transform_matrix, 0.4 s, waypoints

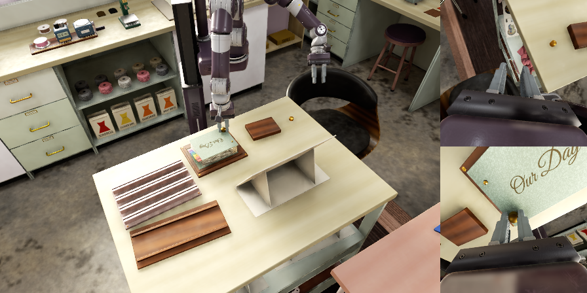R -49 -517 77, 1 1 -100, -99 10 -1, 19. L 435 -323 105, -11 -66 -74, -99 17 -1, 30. Base. Camera -157 -1487 1011, 6 68 -73, 99 -15 -6
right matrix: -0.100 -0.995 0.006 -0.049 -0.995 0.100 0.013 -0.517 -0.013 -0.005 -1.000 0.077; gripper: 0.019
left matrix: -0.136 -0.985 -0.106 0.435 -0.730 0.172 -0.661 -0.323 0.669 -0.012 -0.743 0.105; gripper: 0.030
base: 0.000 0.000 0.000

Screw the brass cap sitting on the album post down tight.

right matrix: -0.054 -0.999 0.003 -0.049 -0.998 0.054 0.012 -0.517 -0.012 -0.003 -1.000 0.077; gripper: 0.034
left matrix: -0.135 -0.985 -0.106 0.435 -0.731 0.172 -0.660 -0.323 0.669 -0.012 -0.743 0.105
